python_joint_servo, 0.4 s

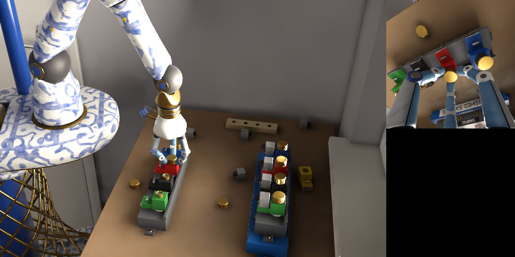R joints 34 24 5 128 -3 28 -44, 374 -172 919, 1 1 -100, 96 30 2, 27, tips 0 -22 147, 18 10 147, -19 11 147. Torso joints 586. Base. Camera 301 -1218 1758, 10 81 -58, 99 -13 0
arm.servo_j([0.593, 0.423, 0.093, 2.229, -0.051, 0.483, -0.762])
arm.gripper.move(0.027)
arm.move_thumb(0.000, -0.022, 0.147)
arm.move_index(0.018, 0.010, 0.147)
arm.move_middle(-0.019, 0.011, 0.147)
torso.move(0.586)
base.move(0.000, 0.000, 0.000)

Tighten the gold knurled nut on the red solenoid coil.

arm.servo_j([0.544, 0.424, 0.041, 2.224, -0.009, 0.491, -0.605])
arm.gripper.move(0.008)
arm.move_thumb(0.000, -0.001, 0.137)
arm.move_index(-0.007, -0.004, 0.132)
arm.move_middle(0.006, -0.004, 0.132)
